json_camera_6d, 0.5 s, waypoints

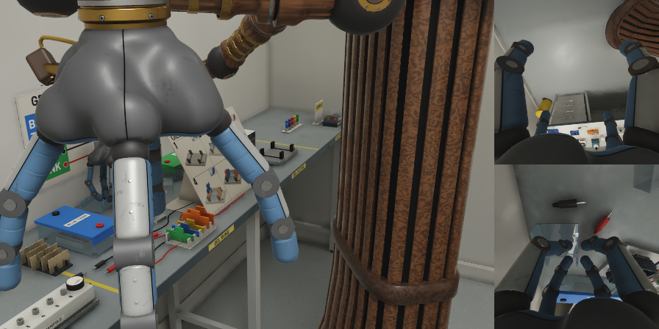R -472 106 1629, -4 99 12, 50 12 -86, 30, tips 0 -25 179, 25 0 179, 0 25 179, -25 0 179. L -78 74 386, 2 94 35, -15 -34 93, 195, tips 0 110 179, 110 0 179, 0 -110 179, -110 0 179. Base. Camera 702, -2 -94 -35
{"right": {"position": [-0.472, 0.106, 1.629], "rotation": [0.864, -0.023, 0.503, 0.502, 0.125, -0.856], "gripper": 0.030, "thumb": [0.000, -0.025, 0.179], "index": [0.025, 0.000, 0.179], "middle": [0.000, 0.025, 0.179], "ring": [-0.025, 0.000, 0.179]}, "left": {"position": [-0.078, 0.074, 0.386], "rotation": [-0.989, 0.069, -0.131, -0.146, -0.342, 0.928], "gripper": 0.195, "thumb": [0.000, 0.110, 0.179], "index": [0.110, 0.000, 0.179], "middle": [0.000, -0.110, 0.179], "ring": [-0.110, 0.000, 0.179]}, "base": [0.000, 0.000, 0.000]}

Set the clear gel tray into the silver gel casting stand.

{"right": {"position": [-0.472, 0.116, 1.633], "rotation": [0.864, -0.022, 0.503, 0.502, 0.129, -0.856], "gripper": 0.030, "thumb": [0.000, -0.024, 0.179], "index": [0.025, 0.000, 0.179], "middle": [0.000, 0.025, 0.179], "ring": [-0.025, 0.000, 0.179]}, "left": {"position": [-0.077, 0.074, 0.386], "rotation": [-0.989, 0.068, -0.131, -0.146, -0.343, 0.928], "gripper": 0.195, "thumb": [0.000, 0.110, 0.179], "index": [0.110, 0.000, 0.179], "middle": [0.000, -0.110, 0.179], "ring": [-0.110, 0.000, 0.179]}, "base": [0.000, 0.000, 0.000]}
